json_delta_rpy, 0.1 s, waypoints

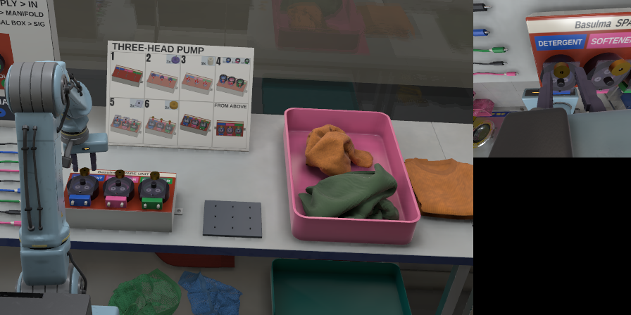R 481 29 130, 0 0 -100, 18 -98 0, 32. Camera -809 -322 1177, 79 -3 -61, 1 -100 5

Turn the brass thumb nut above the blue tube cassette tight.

{"arm": {"position": {"x": -3.0, "y": -1.5, "z": -0.1}, "rotation": {"roll": 0.0, "pitch": 0.0, "yaw": 14.7}}}
